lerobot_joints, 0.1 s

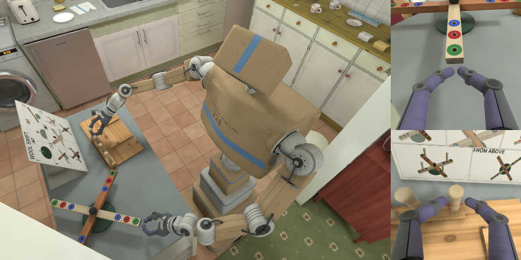R joints 23 46 -7 61 -34 -15 134, 560 -558 87, 79 -2 -61, -2 -100 1, 29, tips 0 -23 146, 0 22 147. L joints 29 10 -34 71 -30 -24 114, 538 36 59, 58 -59 -56, -72 -70 0, 3, tips 0 10 146, 0 -9 147. Torso joints 610. Base. Camera 521 375 1100, -35 -49 -80, -82 57 1
{"right_j1.pos": 22.7, "right_j2.pos": 46.1, "right_j3.pos": -6.9, "right_j4.pos": 60.6, "right_j5.pos": -34.4, "right_j6.pos": -15.0, "right_j7.pos": 133.8, "right_grip.pos": 23, "right_thumb_x.pos": 0.0, "right_thumb_y.pos": -23.3, "right_thumb_z.pos": 146.1, "right_index_x.pos": 0.0, "right_index_y.pos": 22.5, "right_index_z.pos": 146.8, "left_j1.pos": 28.5, "left_j2.pos": 10.3, "left_j3.pos": -33.9, "left_j4.pos": 71.1, "left_j5.pos": -30.4, "left_j6.pos": -24.4, "left_j7.pos": 114.4, "left_grip.pos": 3, "left_thumb_x.pos": 0.0, "left_thumb_y.pos": 10.5, "left_thumb_z.pos": 146.2, "left_index_x.pos": 0.0, "left_index_y.pos": -9.4, "left_index_z.pos": 146.7, "t1.pos": 610.0, "forward.pos": 0.0, "left.pos": 0.0, "turn_left.pos": 0.0}

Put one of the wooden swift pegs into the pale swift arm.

{"right_j1.pos": 22.7, "right_j2.pos": 46.2, "right_j3.pos": -6.9, "right_j4.pos": 60.6, "right_j5.pos": -34.4, "right_j6.pos": -15.0, "right_j7.pos": 133.9, "right_grip.pos": 15, "right_thumb_x.pos": 0.0, "right_thumb_y.pos": -18.2, "right_thumb_z.pos": 146.1, "right_index_x.pos": 0.0, "right_index_y.pos": 17.5, "right_index_z.pos": 146.8, "left_j1.pos": 28.5, "left_j2.pos": 10.3, "left_j3.pos": -33.9, "left_j4.pos": 71.0, "left_j5.pos": -30.4, "left_j6.pos": -24.4, "left_j7.pos": 114.4, "left_grip.pos": 3, "left_thumb_x.pos": 0.0, "left_thumb_y.pos": 10.5, "left_thumb_z.pos": 146.2, "left_index_x.pos": 0.0, "left_index_y.pos": -10.0, "left_index_z.pos": 147.1, "t1.pos": 610.0, "forward.pos": 0.0, "left.pos": 0.0, "turn_left.pos": 0.0}
